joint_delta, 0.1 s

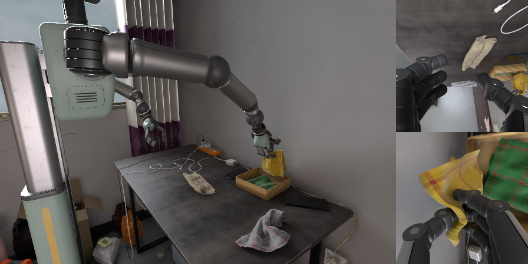R joints 84 9 -123 45 -34 1 -54, 804 -125 886, 50 10 -86, -84 -17 -51, 0, tips 0 -12 146, 23 -2 145, 0 6 149, -23 -1 145. L joints 88 91 -121 119 -35 14 -62, 379 305 922, 17 -60 -78, 98 10 14, 40, tips 0 30 145, 23 -28 146, 0 -28 146, -23 -27 147. Torso joints 816. Base. Camera 53 -872 1255, 43 87 -23, 89 -45 -4

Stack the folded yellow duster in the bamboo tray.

R487492498475513505494499t500510496i500499499m500489496r500499500 L500500500500500500500501t500500500i500500500m500500500r500500500 B500500500
